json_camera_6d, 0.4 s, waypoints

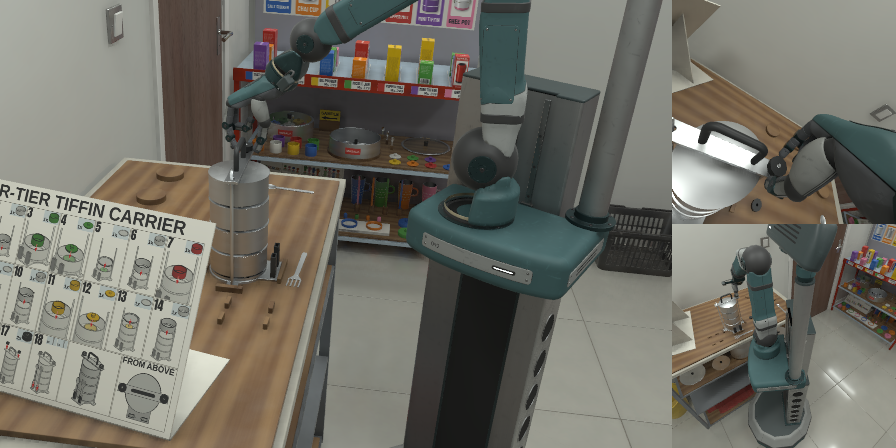R -172 -152 1345, -8 92 39, -94 -21 28, 19, tips 15 23 124, 16 71 126, 7 44 74. Base. Camera 1620, 6 -89 -45
{"arm": {"position": [-0.172, -0.152, 1.345], "rotation": [-0.341, 0.342, -0.876, -0.936, -0.206, 0.284], "gripper": 0.019, "thumb": [0.015, 0.023, 0.124], "index": [0.016, 0.071, 0.126], "middle": [0.007, 0.044, 0.074]}, "base": [0.000, 0.000, 0.000]}

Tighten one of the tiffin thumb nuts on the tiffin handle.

{"arm": {"position": [-0.172, -0.153, 1.346], "rotation": [-0.430, 0.247, -0.868, -0.895, -0.245, 0.373], "gripper": 0.019, "thumb": [0.016, 0.022, 0.125], "index": [0.016, 0.071, 0.126], "middle": [0.007, 0.044, 0.074]}, "base": [0.000, 0.000, 0.000]}
